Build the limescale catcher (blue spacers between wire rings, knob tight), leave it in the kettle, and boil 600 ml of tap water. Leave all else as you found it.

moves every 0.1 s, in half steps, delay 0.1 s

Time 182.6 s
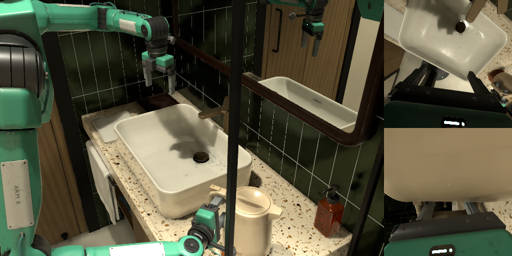C531 R519685454551503586507600493069e404657380 L466637545500600500576500435105e408591618

hold
hold
hold
hold
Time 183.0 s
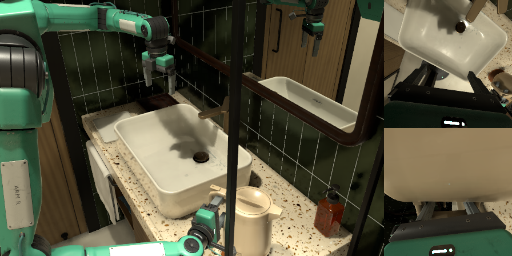C531 R519685454551503586507600493069e404657380 L466637545500600500576500435105e408591618

hold
hold
hold
hold
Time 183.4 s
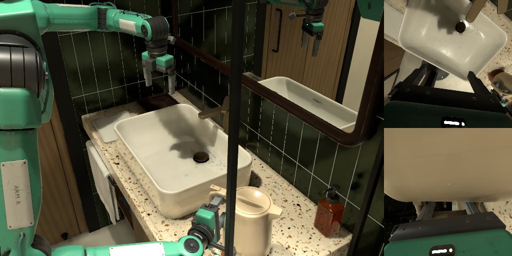C531 R519685454551503586507600493069e404657380 L466637545500600500576500435105e408591618

hold
hold
hold
hold
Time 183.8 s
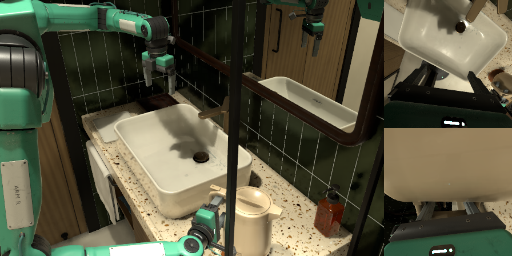C531 R519685454551503586507600493069e404657380 L466637545500600500576500435105e408591618

hold
hold
hold
hold
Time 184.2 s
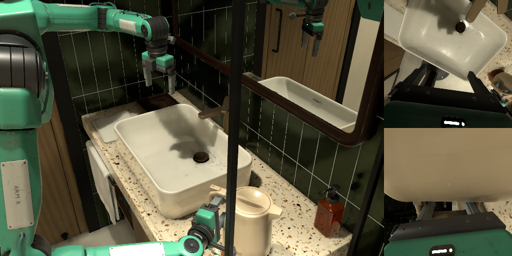C531 R519685454551503586507600493069e404657380 L466637545500600500576500435105e408591618

hold
hold
hold
hold
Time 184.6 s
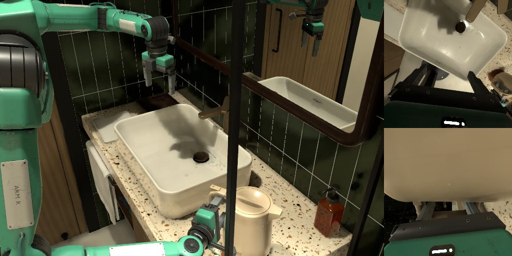C531 R519685454551503586507600493069e404657380 L466637545500600500576500435105e408591618

hold
hold
hold
hold
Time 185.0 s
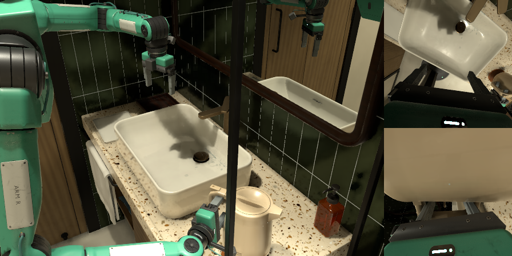C531 R519685454551503586507600493069e404657380 L466637545500600500576500435105e408591618

hold
hold
hold
hold
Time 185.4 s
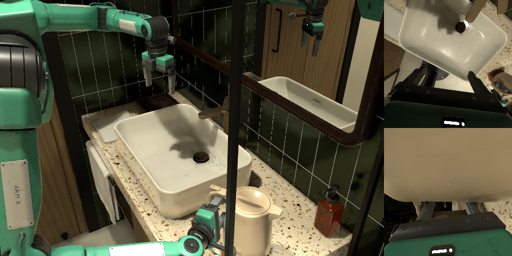C531 R519685454551503586507600493069e404657380 L466637545500600500576500435105e408591618

hold
hold
hold
hold
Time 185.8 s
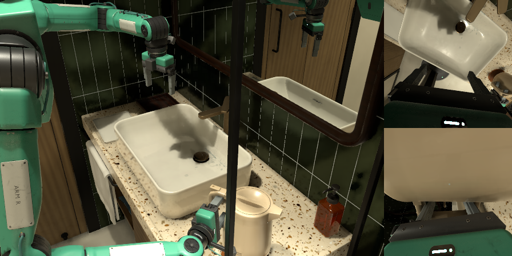C531 R519685454551503586507600493069e404657380 L466637545500600500576500435105e408591618

hold
hold
hold
hold
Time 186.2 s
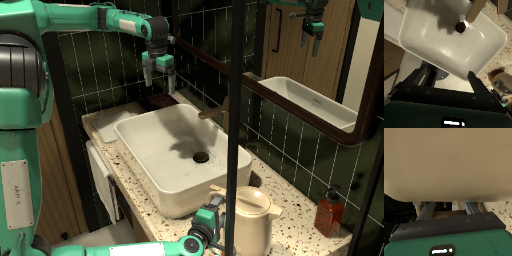C531 R519685454551503586507600493069e404657380 L466637545500600500576500435105e408591618

hold
hold
hold
hold
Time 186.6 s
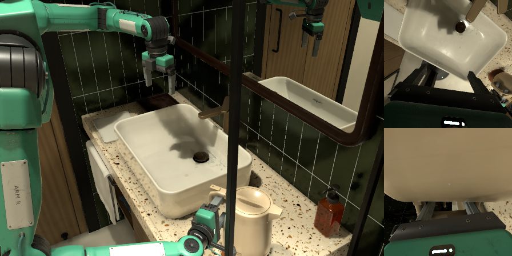C531 R519685454551503586507600493069e404657380 L466637545500600500576500435105e408591618

hold
hold
hold
hold
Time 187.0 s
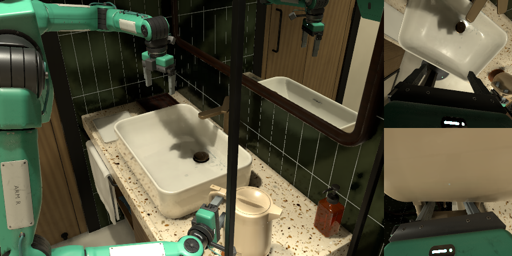C531 R519685454551503586507600493069e404657380 L466637545500600500576500435105e408591618

hold
hold
hold
hold
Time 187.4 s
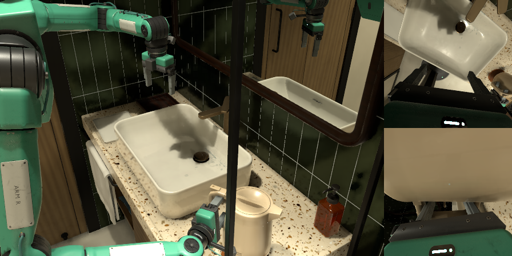C531 R519685454551503586507600493069e404657380 L466637545500600500576500435105e408591618

hold
hold
hold
hold
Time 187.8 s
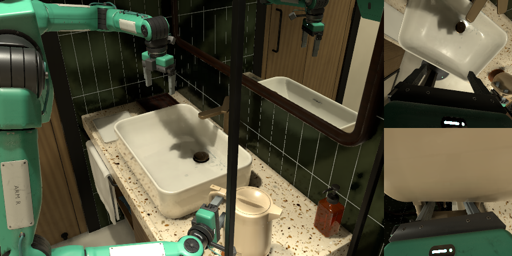C531 R519685454551503586507600493069e404657380 L466637545500600500576500435105e408591618

hold
hold
hold
hold
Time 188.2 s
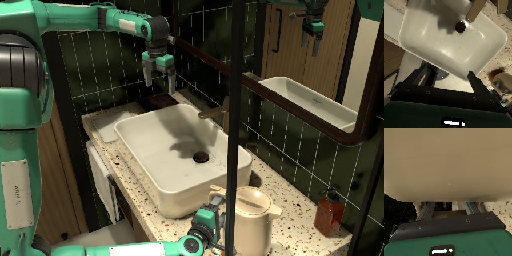C531 R519685454551503586507600493069e404657380 L466637545500600500576500435105e408591618

hold
R496494502
R494510501495500493500e505502504
R493526499e505506509
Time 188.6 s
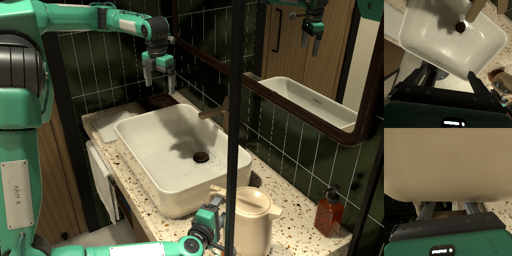C531 R519686454551503586506600493069e404657380 L466637545500600500576500435105e408591618

R491536498495500493500
R493534499493500492500
R494528501
R496520502
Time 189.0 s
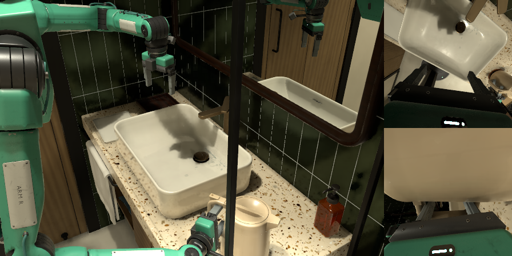C531 R518695453550504586505600492069e405659384 L466637545500600500576500435105e408591618

R497510500497500495500
R497504500498500496500
hold
R497504500
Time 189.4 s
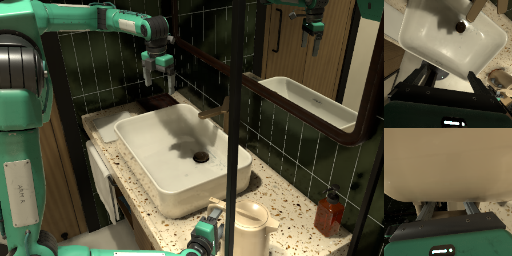C531 R518697453551503586507600493069e405660386 L465636545500600500576500435105e408591618

hold
hold
hold
R497500500 L497498500
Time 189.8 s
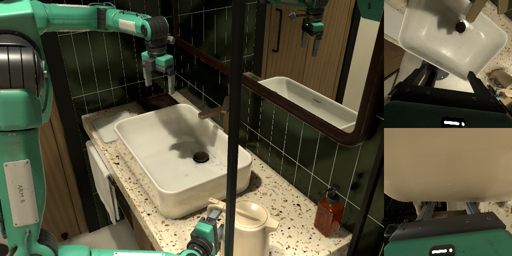C531 R518697453551503586508599493069e405660386 L466637545500600500576500435105e409591618

hold
R497500500496500502490
R497500500496500502490
R497500500497500500481
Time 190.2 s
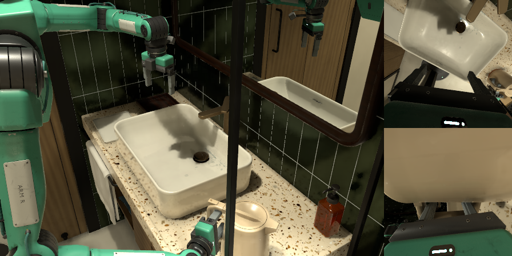C531 R518697453551504586507599492059e405660386 L466637545500600500576500435105e408591618

R496502499499500502500
hold
hold
R491498492
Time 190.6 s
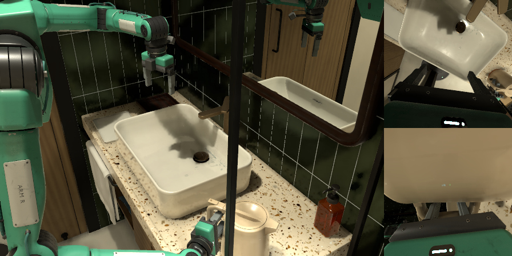C531 R518697453551504586507599491040e405660385 L466637545500600500576500435105e408591618

R480498474
R470492455500500500495
R463480447
R461458459504500501480e463478460
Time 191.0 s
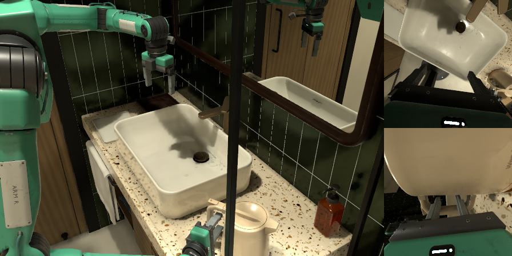C531 R513696446551505586506599491035e400657381 L466637545500600500576500435105e408591618

R467428484509500505500e465474457
R472406509511500506483e470472458
R477400525511500506500
R484416536508500506500
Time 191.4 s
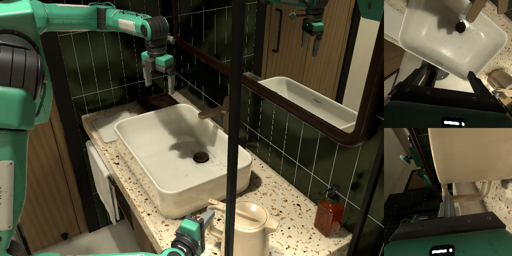C531 R507679445551501586502600497000e393652372 L466637545500600500576500435105e408591618

R498450550505500504500
R507484555504500501500
R507510539
R503524518
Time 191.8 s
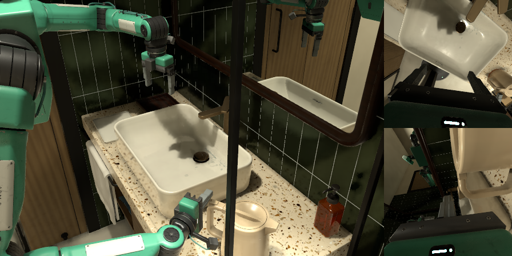C531 R508674455551500586500600500000e395653374 L466637545500600500576500435105e409591618

R497526503
R497520500
hold
R497504500
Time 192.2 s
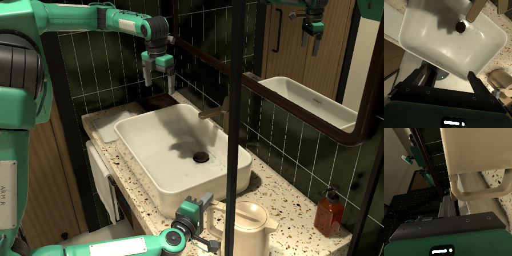C531 R508678455551499586501600501000e395655377 L465636545500600500576500435105e408591618

hold
hold
hold
hold
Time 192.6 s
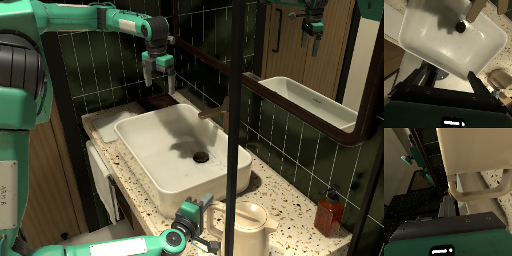C531 R508679455551500586500600500000e394655377 L466637545500600500576500435105e408591618

hold
R497496500
hold
R497498500
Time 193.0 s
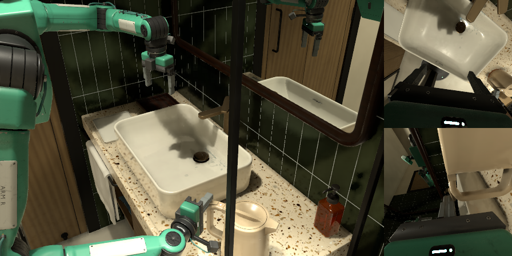C531 R508678455551500586500600500000e394655376 L466637545500600500576500435105e408591618

hold
R497496500
R496480499e505492484
R495458496
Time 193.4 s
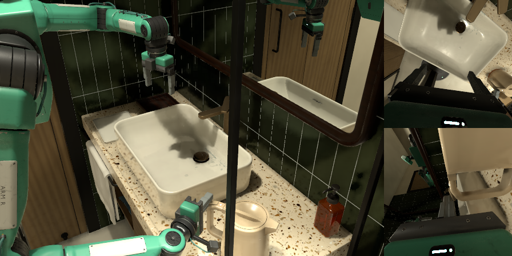C531 R507677455551500586500600500000e394654375 L466637545500600500576500435105e408591618

R484454472
R470464442500500500511
R458478425
R456484421500500500540
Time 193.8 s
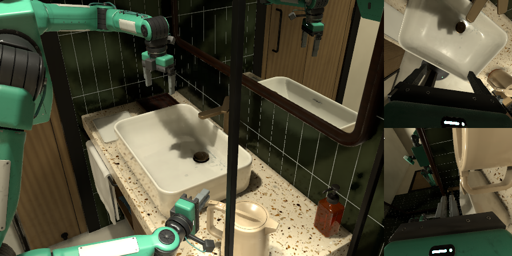C531 R502670445551500586500600500011e388648367 L466637545500600500576500435105e409591618

R459488423500500500540e456470472
R464490430501500498540e462472477
R471494446501500498540
R479496462500500500534
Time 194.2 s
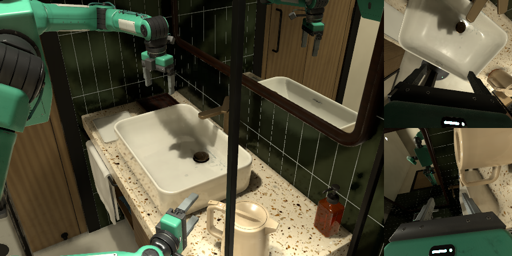C531 R495668431551500586500600500091e380642362 L466637545500600500576500435105e408591618

R488496480
hold
R497498500
hold
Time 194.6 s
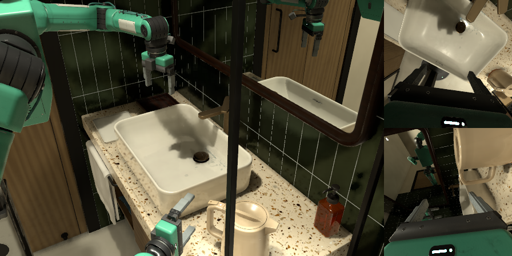C531 R494668428551500586500600500105e378641362 L466637545500600500576500435105e408591618

hold
hold
hold
hold
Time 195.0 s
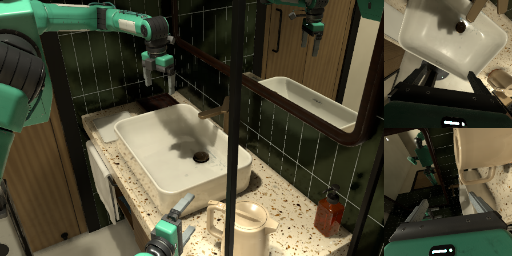C531 R494668428551500586500600500105e378641362 L466637545500600500576500435105e409591618

R499500502
hold
hold
hold
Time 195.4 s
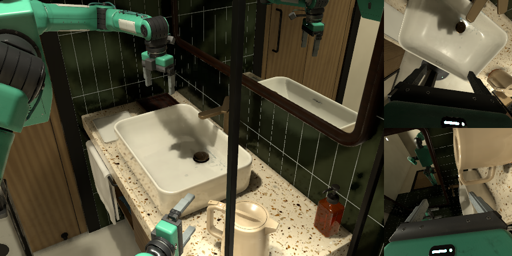C531 R494669428551500586500600500105e378641362 L466637545500600500576500435105e409591618

hold
hold
hold
hold
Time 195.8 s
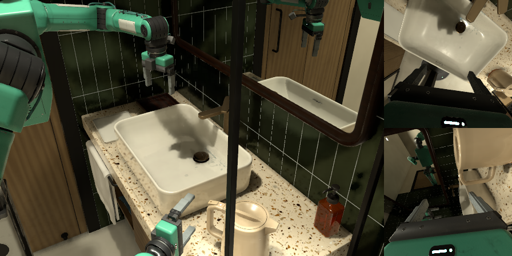C531 R494669428551500586500600500105e378641362 L466637545500600500576500435105e409591618

hold
hold
hold
hold
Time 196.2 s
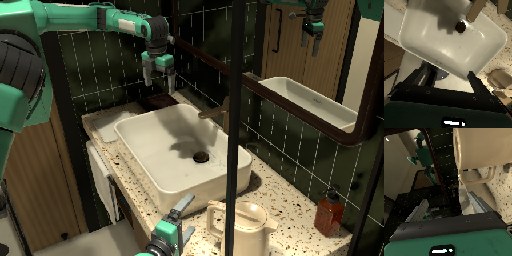C531 R494669428551500586500600500105e378641362 L466637545500600500576500435105e409591618

hold
hold
hold
hold
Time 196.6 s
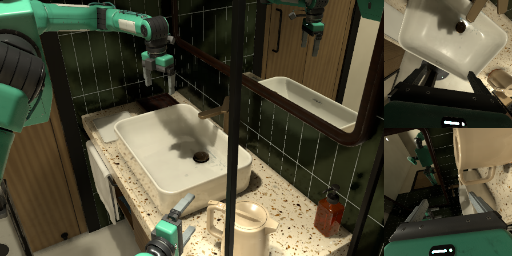C531 R494669428551500586500600500105e378641362 L466637545500600500576500435105e409591618

hold
hold
hold
hold
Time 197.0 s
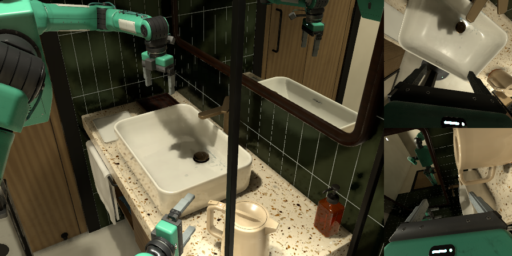C531 R494669428551500586500600500105e378641362 L466637545500600500576500435105e409591618

hold
hold
hold
hold
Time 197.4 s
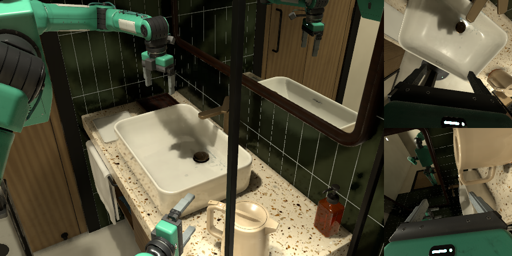C531 R494669428551500586500600500105e378641362 L466637545500600500576500435105e409591618

hold
hold
hold
hold
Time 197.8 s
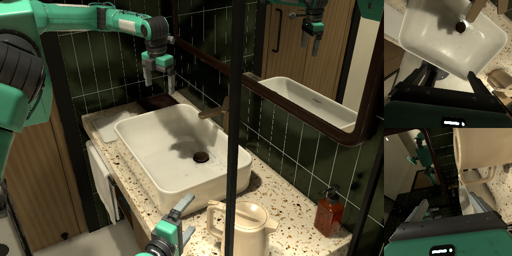C531 R494669428551500586500600500105e378641362 L466637545500600500576500435105e409591618

hold
hold
hold
hold
